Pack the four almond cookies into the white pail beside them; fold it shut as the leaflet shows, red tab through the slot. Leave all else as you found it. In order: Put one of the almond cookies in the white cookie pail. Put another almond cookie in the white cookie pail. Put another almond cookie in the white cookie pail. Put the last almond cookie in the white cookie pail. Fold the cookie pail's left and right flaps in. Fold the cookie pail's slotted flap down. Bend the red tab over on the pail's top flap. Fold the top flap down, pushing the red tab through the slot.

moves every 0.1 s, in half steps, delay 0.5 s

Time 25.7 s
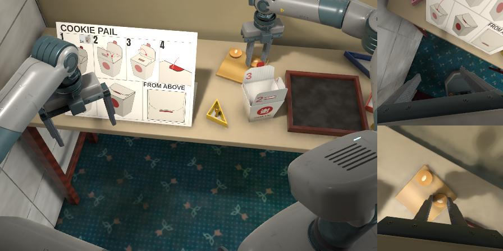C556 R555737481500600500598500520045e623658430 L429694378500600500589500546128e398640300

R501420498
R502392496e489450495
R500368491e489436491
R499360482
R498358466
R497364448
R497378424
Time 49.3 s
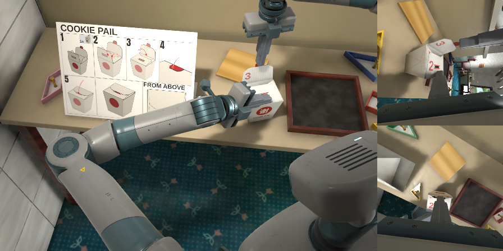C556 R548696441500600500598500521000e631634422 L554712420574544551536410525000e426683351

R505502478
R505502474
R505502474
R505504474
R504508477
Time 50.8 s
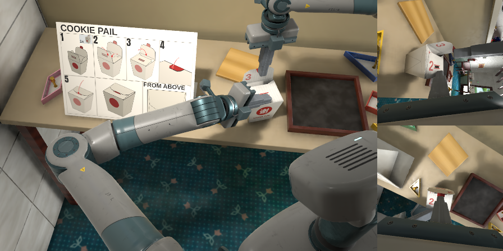C556 R549700434500600500598500521000e633636422 L554712420574544550536410525000e426683351

R490464528496500523500
R484476545494500532500
R482492555492500538500
R483516547494500532500
R490536528496500524500
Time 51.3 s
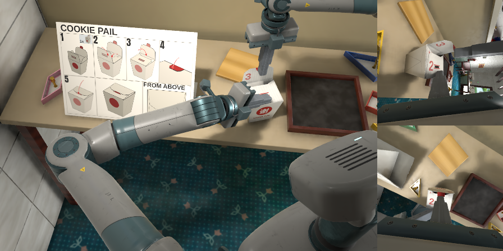C556 R549699435499600500598501521000e633635422 L554712420574544550536410525000e426683351

R496538498
R503530475
R507520459
R508516453e518502493
R509518451
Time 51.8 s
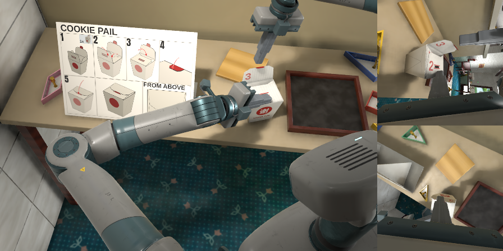C556 R546697443479598495595522521000e640640421 L554712420574544550536410525000e426683351

R507522455
R506526461
R506528468
R504526476
R504524482
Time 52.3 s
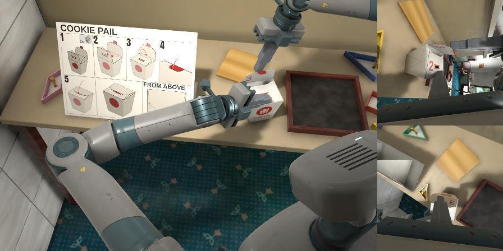C556 R547702439475597495594526521000e645645420 L554712420574544550536410525000e426683351

R503516488
hold
hold
hold
hold
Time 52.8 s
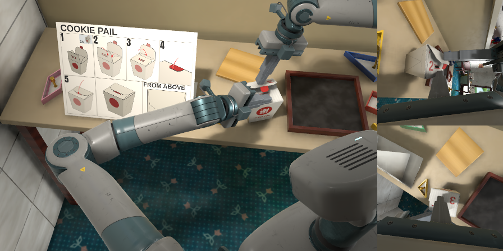C556 R548708432475597495594526520000e648647419 L554712420574544550536410525000e426683351

L501490494504502502500
L501484492507504503500
L499482497510506507500
L497484507514508508500
L496490514512508508500
L495494515510506507500
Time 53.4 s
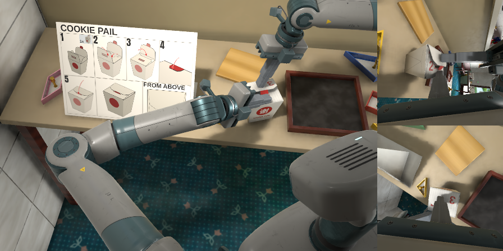C556 R548710431475597495594526521000e649648419 L554712420574544550536410525000e426683351

L495496515
L496496514
hold
hold
R498502495 L498498499
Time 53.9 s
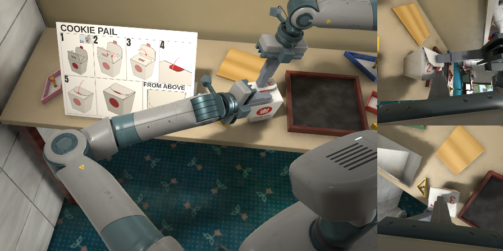C556 R548710431475597495594526521000e649648419 L554710421575544550541410517000e426679352

R499504493
R499508493
R501508494 L499498497
R501506494 L499496487
L500492476e495500496
